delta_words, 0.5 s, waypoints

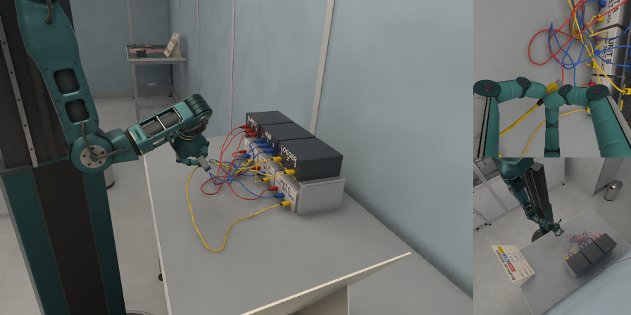R -90 449 910, 31 81 50, 95 -29 -10, 9, tips 0 -17 137, -2 -1 130, -16 9 137. Base. Camera 596, 1 42 91, 100 -3 0

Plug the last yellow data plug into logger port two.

R right 102 up 34 near 8 cw 23 close 9t500505496i502501502m508496495 B500500500
